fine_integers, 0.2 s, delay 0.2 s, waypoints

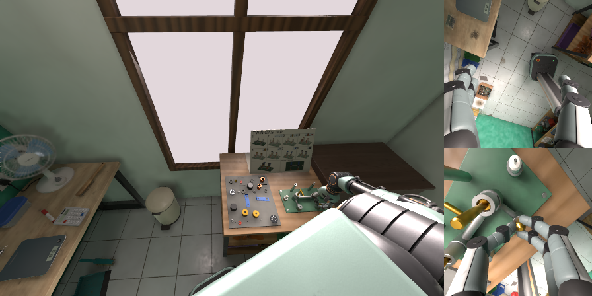R 203 -677 52, -5 -3 -100, -93 -36 6, 0, tips 0 -10 144, 12 10 146, -12 4 145. L 389 452 521, 1 -1 -100, 0 -100 1, 126, tips 0 75 145, 12 -74 147, -12 -74 147. Base. Head -26 46. Camera 125 -36 862, 63 -30 -72, -43 -90 0
20274,-67748,5206,25420,-17507,-446,0,0,-955,14441,1152,1033,14638,-1151,429,14454,38895,45159,52134,31345,-4,202,12610,0,7515,14544,1151,-7408,14653,-1151,-7408,14653,0,0,0,-4490,8007

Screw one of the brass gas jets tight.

20255,-67927,6589,25400,-17514,-483,0,0,40,13894,1152,184,14194,-1151,228,14204,38930,45020,52179,31361,8,238,12610,0,7515,14544,1152,-7408,14653,-1151,-7408,14653,-13,-13,-1,-4484,8008
